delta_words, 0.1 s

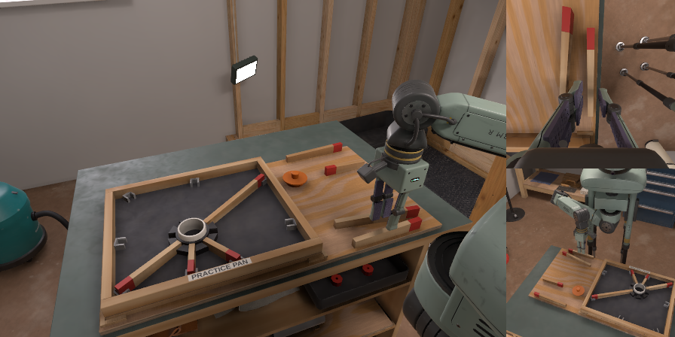R 261 471 522, 0 100 0, 33 0 -94, 25. Base. Camera 545, -2 55 84, 100 3 0

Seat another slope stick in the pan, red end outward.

R down 4 B500500500
